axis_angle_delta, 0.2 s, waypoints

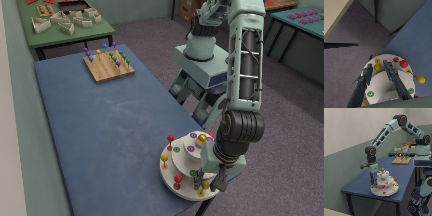R 359 496 114, 4 -2 -100, 84 -55 5, 40. Base. Camera 648 637 701, -40 -59 -70, -86 51 7

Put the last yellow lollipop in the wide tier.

position: -0.1 -0.2 4.8; rotation: 0.75 0.55 -0.35 0.6
base: 0.0 0.0 0.0
